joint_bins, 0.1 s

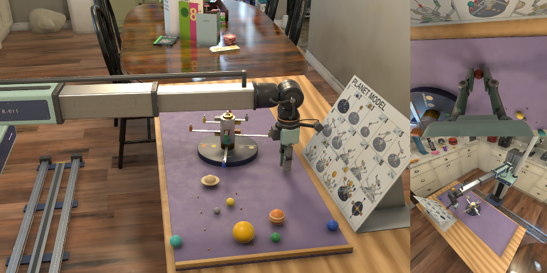R joints 7 91 248 251 0 -91 -7, 1002 -123 39, 0 0 -100, 0 -100 0, 19. Torso joints 612. Camera 594 -1371 819, 12 88 -47, 99 -14 -2

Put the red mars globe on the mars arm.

125 132 125 125 128 124 131 1 128
